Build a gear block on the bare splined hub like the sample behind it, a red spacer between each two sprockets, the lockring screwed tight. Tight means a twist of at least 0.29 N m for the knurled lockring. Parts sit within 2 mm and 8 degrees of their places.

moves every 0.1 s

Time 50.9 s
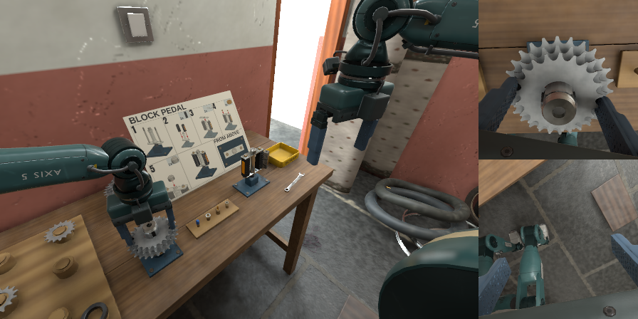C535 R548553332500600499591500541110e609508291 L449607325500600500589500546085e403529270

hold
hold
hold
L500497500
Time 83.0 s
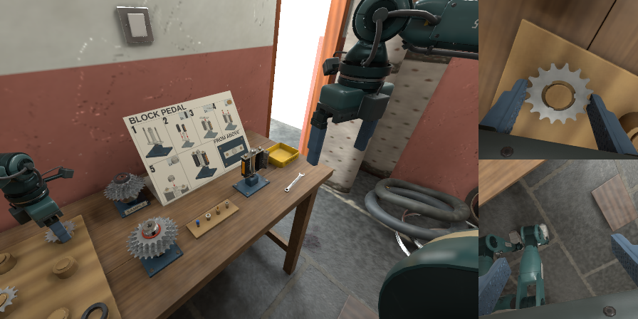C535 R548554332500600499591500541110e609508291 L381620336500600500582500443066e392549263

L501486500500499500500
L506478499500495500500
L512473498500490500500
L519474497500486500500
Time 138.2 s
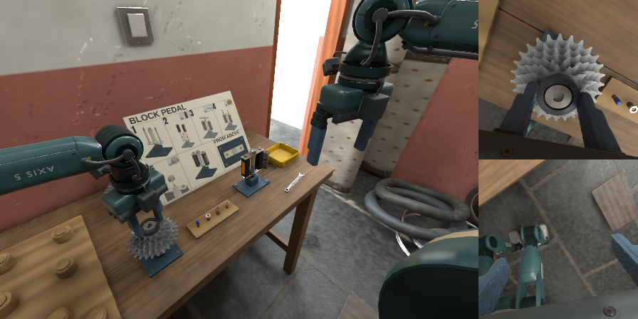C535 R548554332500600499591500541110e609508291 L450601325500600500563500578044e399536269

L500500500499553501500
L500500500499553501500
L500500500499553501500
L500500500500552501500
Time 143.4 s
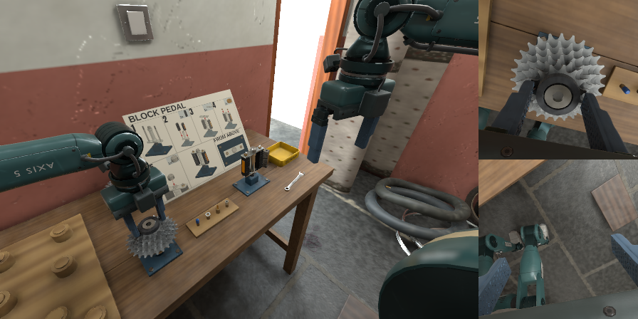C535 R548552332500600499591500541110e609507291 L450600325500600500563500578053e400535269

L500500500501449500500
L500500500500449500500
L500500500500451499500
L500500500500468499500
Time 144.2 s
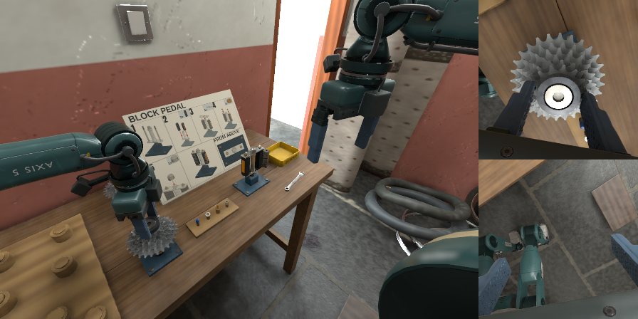C535 R548552332500600499591500541110e609507291 L450600325500600500491500600051e400534269

L500500500500501500460
L500500500500500500490
L500500500500502500490
L500500500500520500490
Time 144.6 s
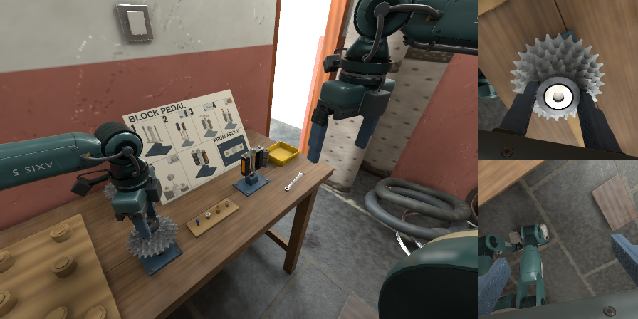C535 R548552332500600499591500541110e609507291 L450600326500600500496500600044e400534269

L500500500499541500500e501498501
L500501500499551500500
L500501500500554501500
L500501500500554501500
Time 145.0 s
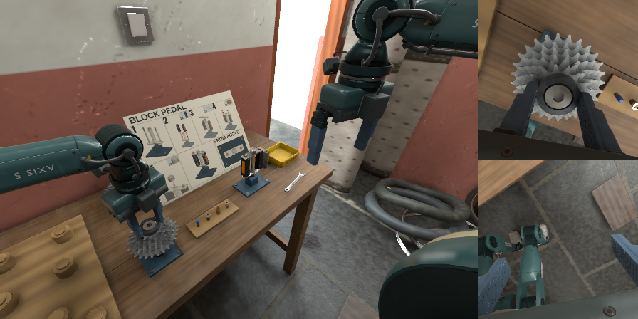C535 R548553332500600499591500541110e609508291 L450601325500600500567500575044e400535269

L500501500499554501500
L500501500499553501500
L500501500500553501500
L500501500500554500500
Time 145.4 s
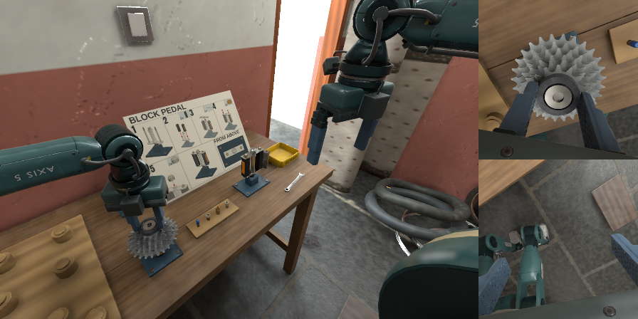C535 R548553332500600499591500541110e609508291 L449601325500600500600500504044e399536269

L500501500499554501500
L501501500499553501500
L501501500500553500500
L501501500500554500500
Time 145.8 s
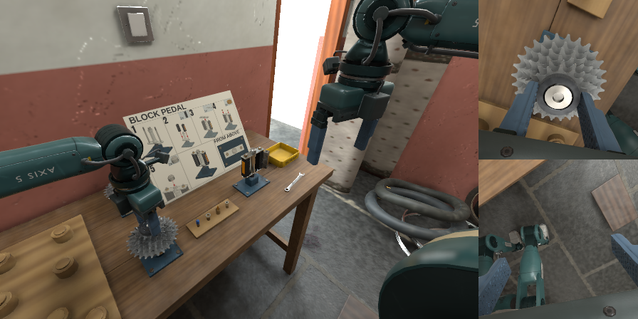C535 R548553332500600499591500541110e609508291 L449601325500600500572500431044e399538269

L501501500500554500500
L501501500500553500500
L501501500500553500500
L501501500500554500500
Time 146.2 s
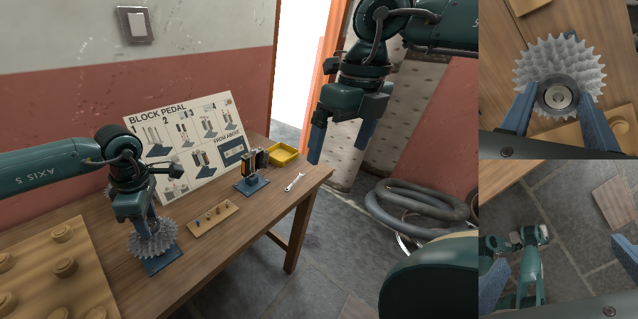C535 R548553332500600499591500541110e609507291 L449601326500600500500500400044e399539269

L501501500500554501500e501499501
L501501500500553501500
L501501500499552500500
L501501500499543500500
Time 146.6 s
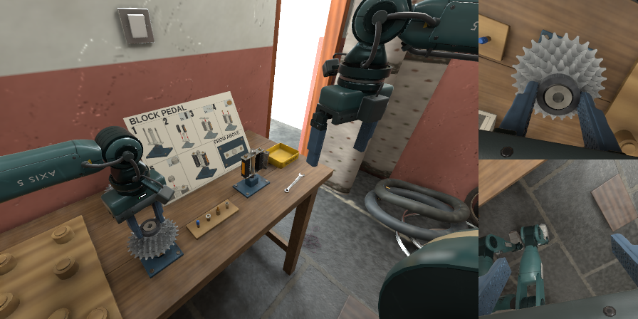C535 R548554332500600499591500541110e609508291 L449601326500600501429501429044e399540269

L501501499499532500500
L501501499499527501500
L501501499499526501500
L501501499499525500500
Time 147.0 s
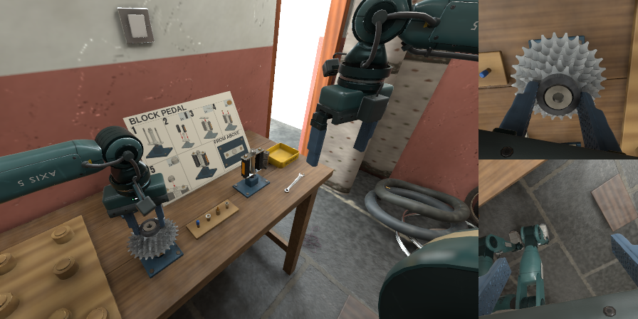C535 R548554332500600499591500541110e609508291 L449601326500600501407500464044e399540269

L501501499499525500500
L501501499499525500500
L501501499500524500500
L501500499500516500500
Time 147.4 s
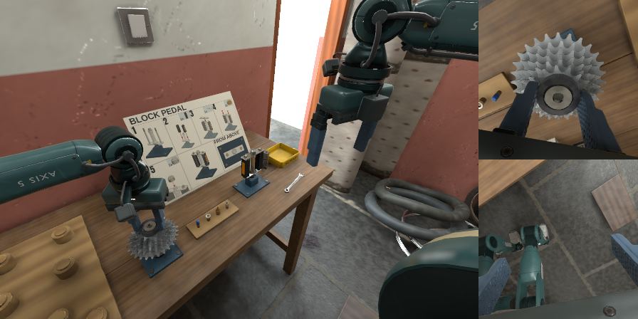C535 R548554332500600499591500541110e609508291 L450602326501600500400501498044e399541269

hold
hold
L501500500499508500500
L501500500499513500500
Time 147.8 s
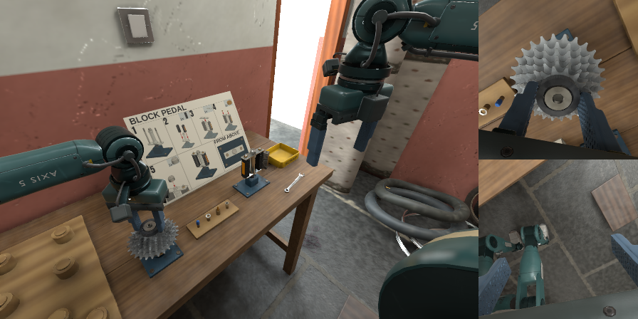C535 R548554332500600499591500541110e609508291 L450602325500600500400500507045e399541269

L501500500500510500500
hold
hold
L501500501500507500500
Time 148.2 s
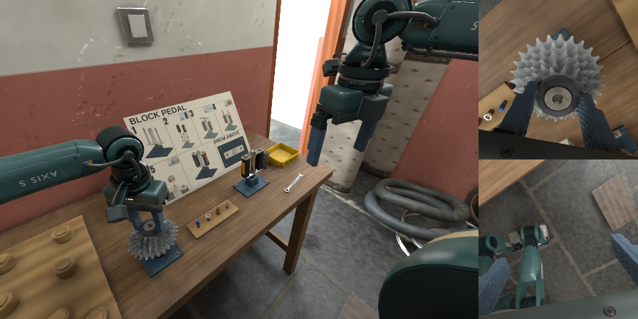C535 R548554332500600499591500541110e609508291 L450602325500600500401500513045e399541269

L501500501500514500500
L501500500500516500500
L501500500500515500500
L501500500500510500500
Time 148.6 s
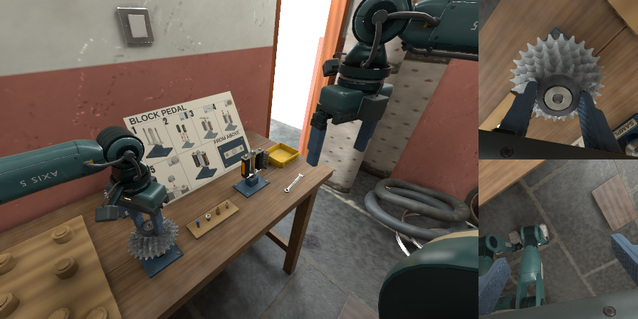C535 R548554332500600499591500541110e609508291 L449602325500600500406500533044e399541269

hold
hold
L501500500500507499500
L501500500500511499500
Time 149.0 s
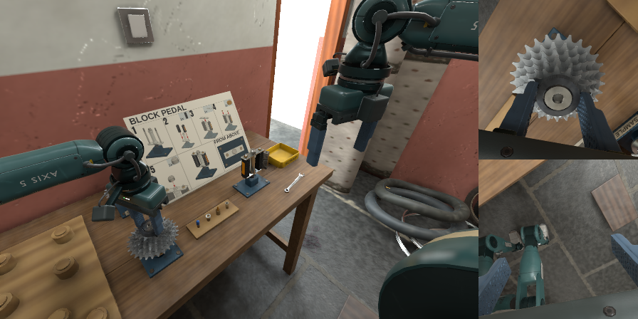C535 R548554332500600499591500541110e609508291 L449602325500600500408500540044e399541269

L501500500500508500500
L501500500500504500500
hold
hold
L501500500500501500522
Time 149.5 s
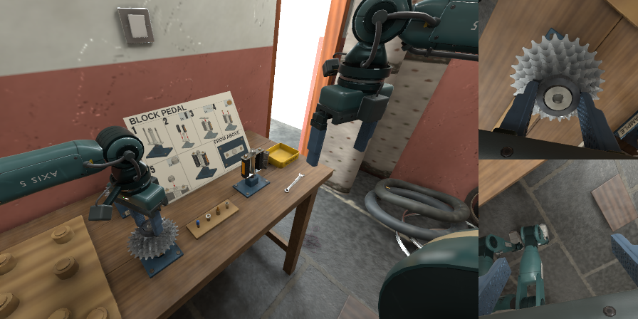C535 R548554332500600499591500541110e609508291 L449602325500600500410500543044e399541269

hold
hold
hold
hold
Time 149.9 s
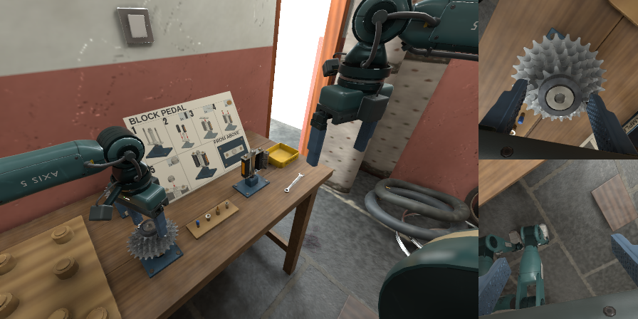C535 R548554332500600499591500541110e609508291 L450602325500600500410500544066e399541270

hold
L499496500
L499490500
L500482500
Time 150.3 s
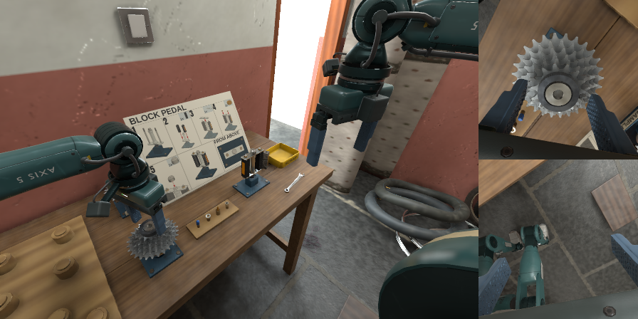C535 R548554332500600499591500541110e609508291 L449599325500600500410500544066e399540269

L502476499
L504471496
L507469493
L509469490
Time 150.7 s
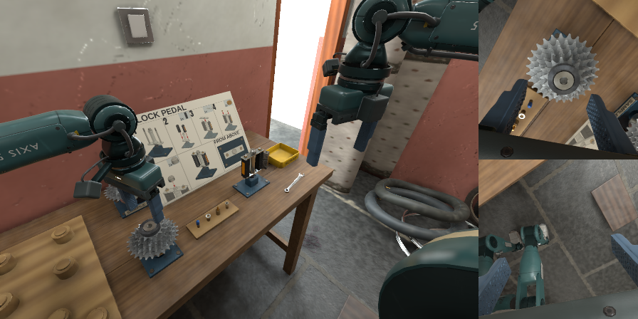C535 R548554332500600499591500541110e609508291 L452586323500600500410500544066e399534269

L512468487
L513471486e502482497
L512476487e502484497
L509482489
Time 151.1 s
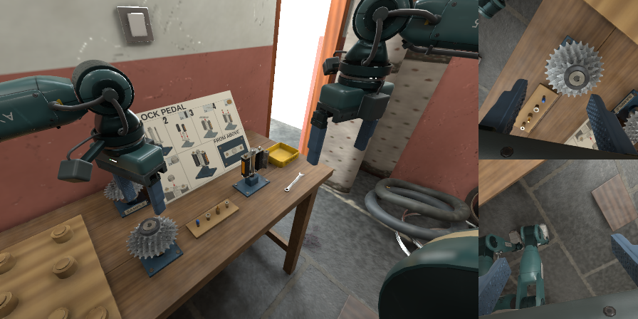C535 R548553332500600499591500541110e609508291 L457573318500600500410500544066e400526268

L506488493
L504494496
hold
hold
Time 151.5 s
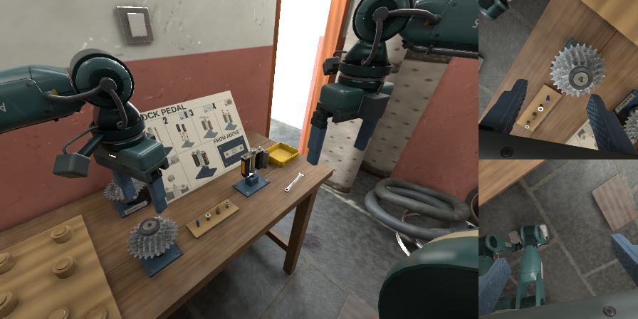C535 R548553332500600499591500541110e609508291 L458571316500600500410500544066e401524268

hold
hold
hold
hold
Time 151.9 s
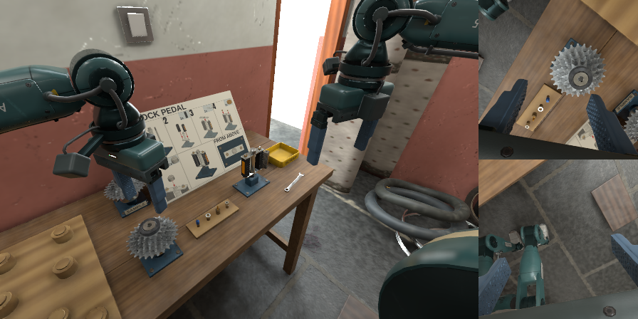C535 R548553332500600499591500541110e609508291 L458571316500600500410500544066e401524268

hold
hold
hold
hold
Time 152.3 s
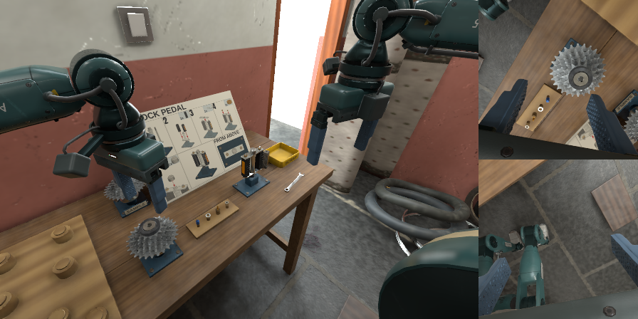C535 R548553332500600499591500541110e609508291 L458571316500600500410500544066e401524268

done
